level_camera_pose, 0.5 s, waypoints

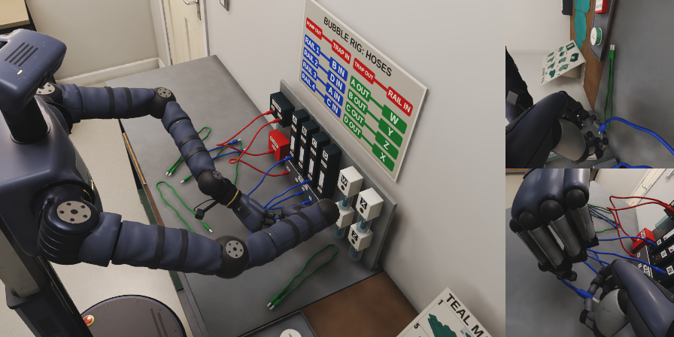R 104 1088 807, -14 99 -7, -43 0 90, 0, tips 18 36 106, 19 55 108, 6 45 63, -10 43 56, -22 41 51. L 50 1040 800, 66 68 31, -43 0 90, 12, tips 15 -28 124, 15 -66 125, 6 -44 75, -10 -40 66, -21 -39 59. Base. Camera 1157, 0 71 71, 100 0 0
R526772452486599493457500590000t500500500i500500500m500500500r500500500l500500500 L513760450566568531457500590012t500500500i500500500m500500500r500500500l500500500 B500500500

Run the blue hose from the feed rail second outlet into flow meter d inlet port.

Rt500514492i503485490r500500499 L520767449571563532459500591012l501500499
